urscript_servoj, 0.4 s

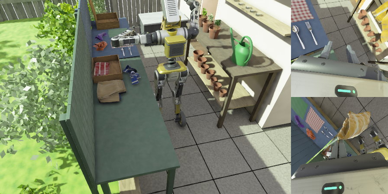R joints 125 22 -74 74 110 -105 96, 445 -60 1375, 26 23 -94, -52 -79 -33, 2. L joints 65 87 -71 128 84 -41 7, 424 249 1058, 54 -46 -71, -60 -80 6, 45. Torso joints 482. Base. Camera -1705 624 2112, 73 -15 -66, -22 -97 -3
servoj([2.1744, 0.3754, -1.2886, 1.2880, 1.9127, -1.8387, 1.6817]) # right
rq_move(251) # right
servoj([1.1361, 1.5197, -1.2435, 2.2416, 1.4666, -0.7160, 0.1172]) # left
rq_move(151) # left
set_torso([0.482])
set_base([0.000, 0.000, 0.0000])

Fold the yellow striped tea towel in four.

servoj([2.1765, 0.3736, -1.2880, 1.2901, 1.9132, -1.8390, 1.6874]) # right
rq_move(255) # right
servoj([1.1356, 1.5251, -1.2430, 2.2477, 1.4617, -0.7144, 0.1244]) # left
set_base([-0.018, 0.000, -0.0001])
